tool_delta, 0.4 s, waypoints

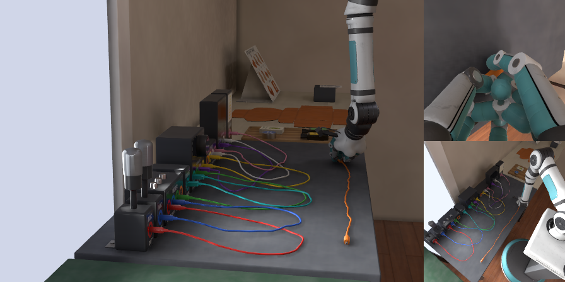R 410 509 2045, -10 73 68, 91 -21 36, 12, tips 0 14 125, 10 -15 146, 4 9 145, 15 -11 103, 22 8 80. Base. Camera 519, 0 21 98, 100 0 0

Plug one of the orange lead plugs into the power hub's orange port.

R498499507503497499509t500514475i500499501m499498499r497494490l498499513
